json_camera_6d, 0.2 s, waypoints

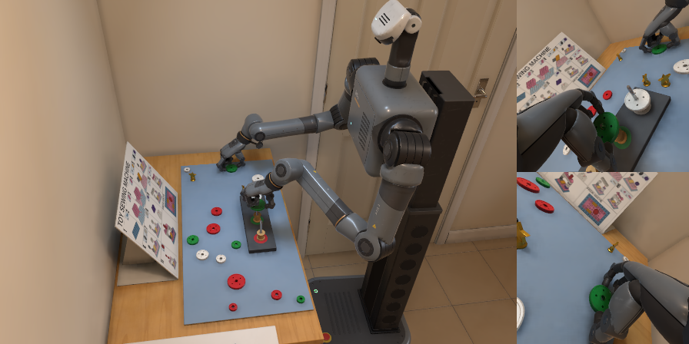R -114 -14 1890, -2 77 63, -96 17 -23, 28, tips 17 16 108, 27 77 109, 6 43 75, -13 40 66. L -4 119 1577, 0 79 62, 97 15 -19, 33, tips 17 -13 111, 27 -80 112, 6 -45 65, -13 -42 58. Base. Camera 1181, 2 -78 -63
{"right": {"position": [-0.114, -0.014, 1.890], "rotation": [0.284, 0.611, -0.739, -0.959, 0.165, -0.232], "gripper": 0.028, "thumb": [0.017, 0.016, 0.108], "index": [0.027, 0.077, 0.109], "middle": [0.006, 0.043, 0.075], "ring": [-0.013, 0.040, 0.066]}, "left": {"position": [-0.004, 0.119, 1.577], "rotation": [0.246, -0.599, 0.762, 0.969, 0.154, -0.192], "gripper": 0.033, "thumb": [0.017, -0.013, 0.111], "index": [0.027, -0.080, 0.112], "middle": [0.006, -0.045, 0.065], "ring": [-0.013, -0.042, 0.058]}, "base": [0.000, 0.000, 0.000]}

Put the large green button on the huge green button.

{"right": {"position": [-0.114, -0.011, 1.893], "rotation": [0.284, 0.611, -0.739, -0.959, 0.168, -0.230], "gripper": 0.024, "thumb": [0.017, 0.018, 0.108], "index": [0.027, 0.074, 0.108], "middle": [0.006, 0.043, 0.072], "ring": [-0.013, 0.040, 0.064]}, "left": {"position": [-0.004, 0.137, 1.592], "rotation": [0.246, -0.599, 0.762, 0.969, 0.154, -0.191], "gripper": 0.018, "thumb": [0.018, -0.016, 0.112], "index": [0.027, -0.076, 0.111], "middle": [0.006, -0.045, 0.065], "ring": [-0.013, -0.041, 0.059]}, "base": [0.000, 0.000, 0.000]}
